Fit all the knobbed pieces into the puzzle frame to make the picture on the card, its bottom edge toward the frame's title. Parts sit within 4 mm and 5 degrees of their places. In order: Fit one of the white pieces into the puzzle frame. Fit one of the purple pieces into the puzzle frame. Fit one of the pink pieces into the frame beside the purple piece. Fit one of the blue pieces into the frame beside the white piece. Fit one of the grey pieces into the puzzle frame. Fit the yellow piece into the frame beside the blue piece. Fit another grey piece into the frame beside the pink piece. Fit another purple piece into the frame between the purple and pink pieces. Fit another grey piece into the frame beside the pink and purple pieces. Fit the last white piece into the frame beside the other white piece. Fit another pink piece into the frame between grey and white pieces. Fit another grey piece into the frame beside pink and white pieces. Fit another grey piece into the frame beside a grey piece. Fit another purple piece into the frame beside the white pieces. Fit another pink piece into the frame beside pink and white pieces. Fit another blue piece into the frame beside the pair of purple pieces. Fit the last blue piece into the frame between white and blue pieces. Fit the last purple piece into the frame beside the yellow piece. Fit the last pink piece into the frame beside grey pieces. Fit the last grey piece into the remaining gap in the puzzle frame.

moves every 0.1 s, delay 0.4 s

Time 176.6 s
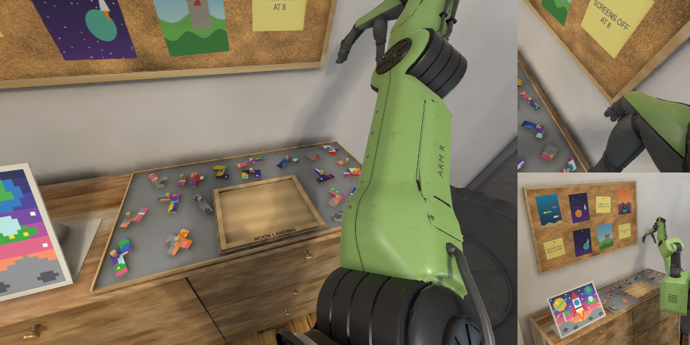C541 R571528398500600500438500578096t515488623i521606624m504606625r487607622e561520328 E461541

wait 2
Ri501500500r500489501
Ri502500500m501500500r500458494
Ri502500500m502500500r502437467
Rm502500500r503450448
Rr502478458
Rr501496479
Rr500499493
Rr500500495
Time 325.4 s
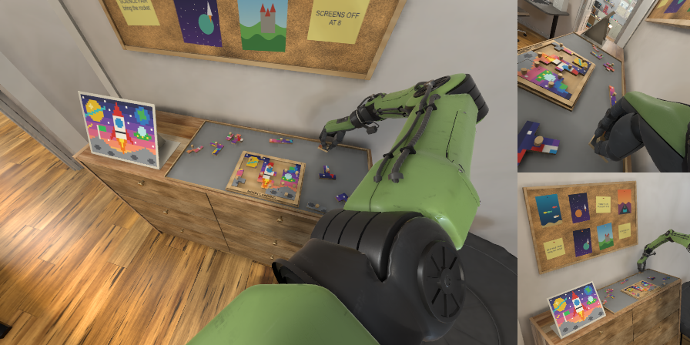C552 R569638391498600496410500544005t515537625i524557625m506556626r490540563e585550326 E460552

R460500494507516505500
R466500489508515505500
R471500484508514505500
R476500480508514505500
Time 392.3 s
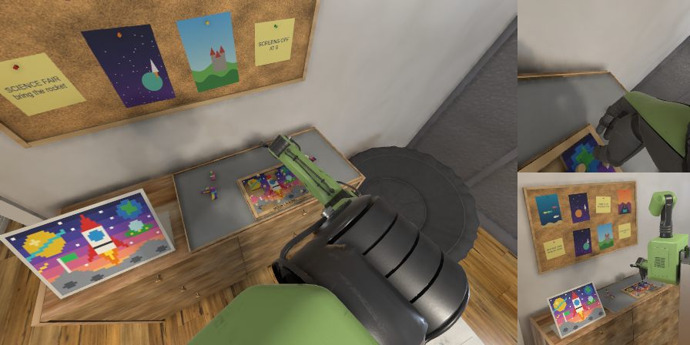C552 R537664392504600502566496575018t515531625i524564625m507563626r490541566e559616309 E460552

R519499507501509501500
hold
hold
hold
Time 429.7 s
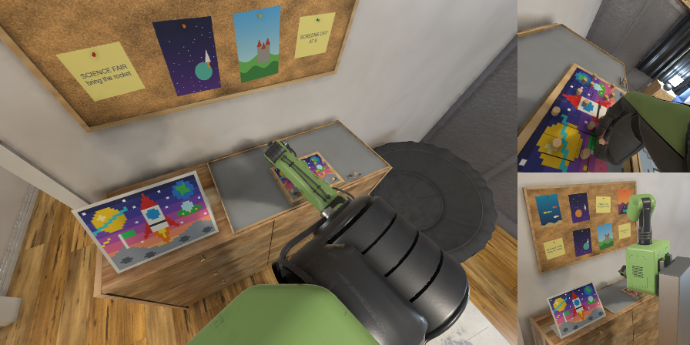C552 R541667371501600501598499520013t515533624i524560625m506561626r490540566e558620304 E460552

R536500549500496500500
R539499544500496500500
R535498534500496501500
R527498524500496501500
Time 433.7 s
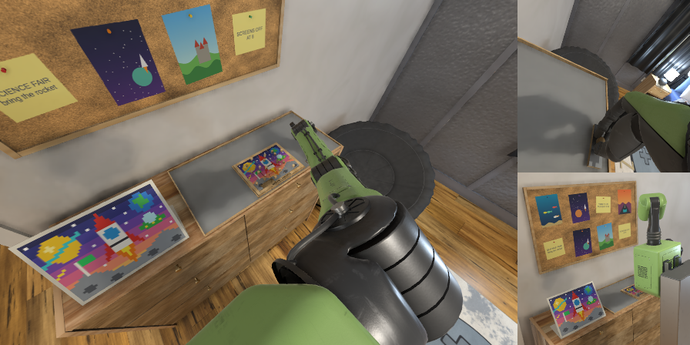C552 R566670406498600500595502530005t515535625i524556626m506555626r490540566e550604325 E460552

R499477500499499497500
R496485501502492496500
R493494501505483495500
R490499499506476494500
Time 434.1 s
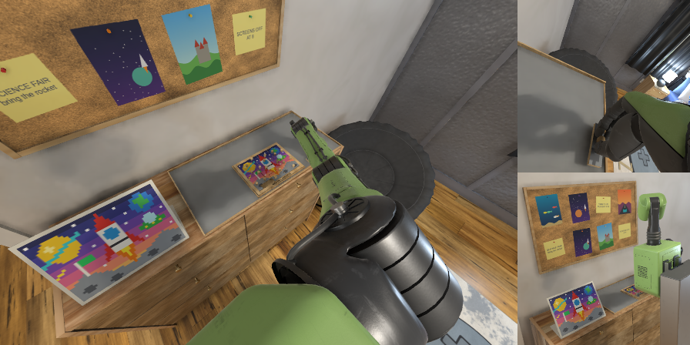C552 R566667406500600500595500530005t515537624i524558625m506557625r490540563e552604325 E460552

R488499497507472493500
R487499494508471493500
R488499492508471494500
R487500489507471495500
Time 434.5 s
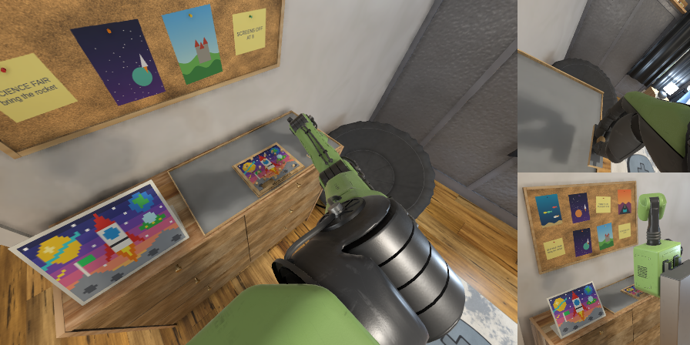C552 R565660406506600504591493541005t515537624i523557625m506557625r490541563e557605321 E460552

R487500487506470495500
R487500485505470496500
R488500483504470496500
R487499482502469497500
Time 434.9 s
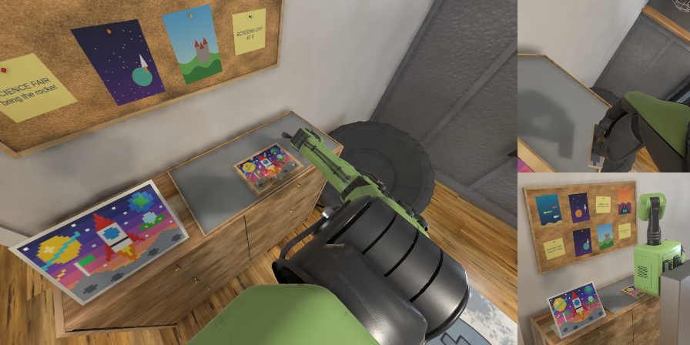C552 R560659404512598518565478573005t515537624i523557625m506557625r490541563e571608310 E460552

R487498482500469497500
R486496483499470498500
R485493485497470498500
R483491486496469497500
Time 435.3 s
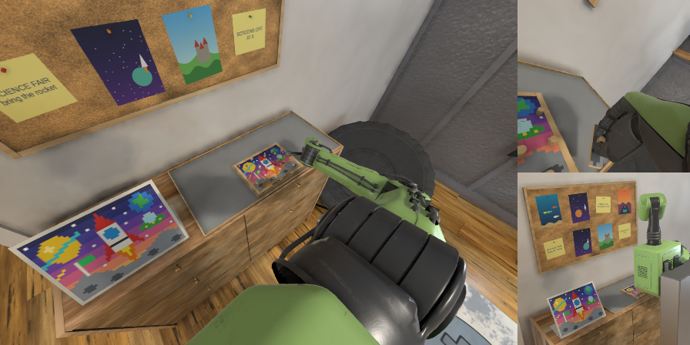C552 R555659398508595530525469592005t515537624i523557625m506557625r490541563e587600303 E460552

R481489488495470496500
R479487490494470496500
R478485491494470496500
R477483492494470496500
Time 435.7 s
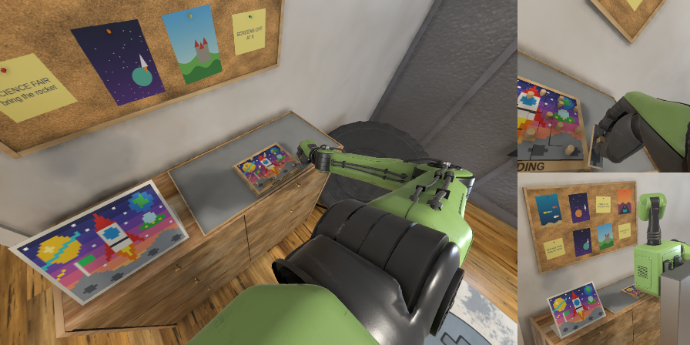C552 R548657391498595530481470594005t515537624i523557625m506557625r490541563e596582305 E460552

R476480493494470496500
R475478492495470496500
R475476491495470497500
R475474489495470497500
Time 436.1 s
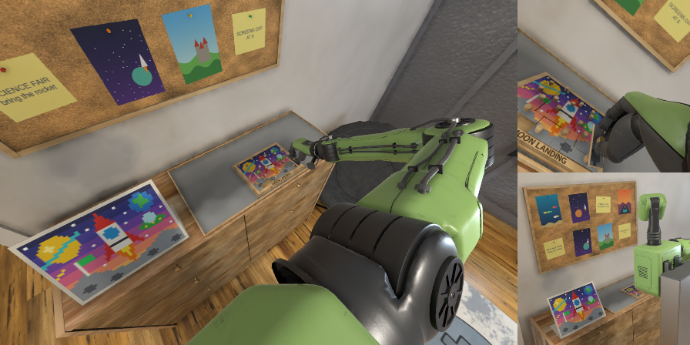C552 R539652385492598520440479577005t515537624i523557625m506557625r490541563e594563315 E460552

R475472488495469497500
R476469487496470497500
R476467485496470498500
R477465484495469498500
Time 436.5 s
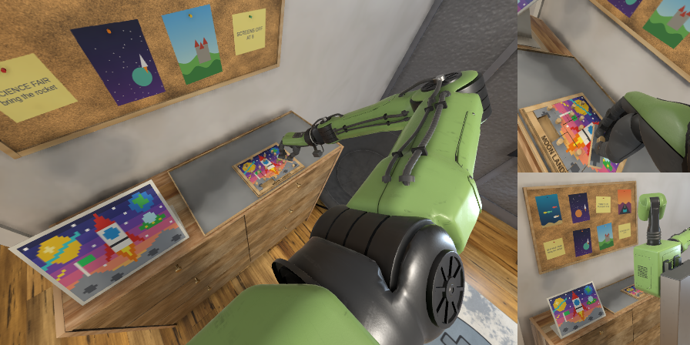C552 R529643381491599508411488545005t515537624i523557625m506557625r490541563e585548326 E460552

R479465483495470498500
R484469485496475499500
R489476488497482499500
R495487492498490500500
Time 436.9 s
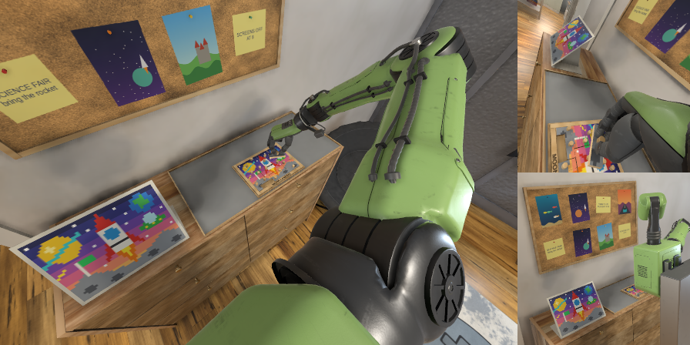C552 R518631375494600499400494502005t515537624i523557625m506557625r490541563e572536333 E460552

hold
hold
hold
hold
